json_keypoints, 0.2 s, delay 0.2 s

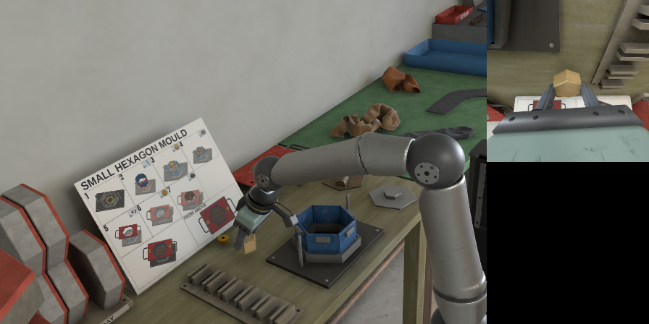R 113 -506 866, 6 -42 -91, 99 14 1, 49. Base. Camera 895 287 1660, -63 -62 -46, -65 75 -11
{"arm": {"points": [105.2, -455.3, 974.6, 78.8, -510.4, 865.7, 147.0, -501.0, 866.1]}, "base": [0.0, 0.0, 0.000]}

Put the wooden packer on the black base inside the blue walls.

{"arm": {"points": [65.9, -405.5, 1024.0, 30.4, -451.1, 914.8, 88.8, -459.4, 915.2]}}
